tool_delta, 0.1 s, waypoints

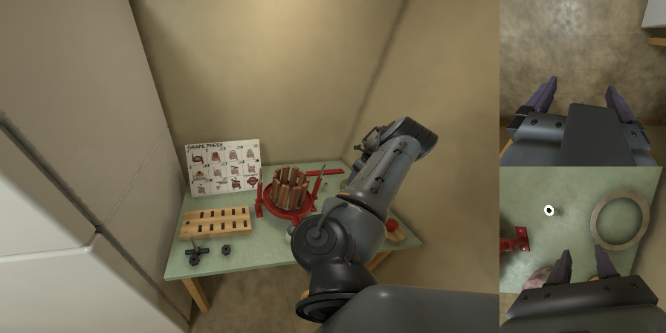R 548 565 654, -5 99 12, 93 0 36, 44. L -201 774 -230, 0 100 0, 8 0 100, 94. Base. Head -85 37. Camera 1464, 0 60 80, 100 0 0

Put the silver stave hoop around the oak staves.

R499498501500500500500 L502498499500500500500 B479471503 E504502
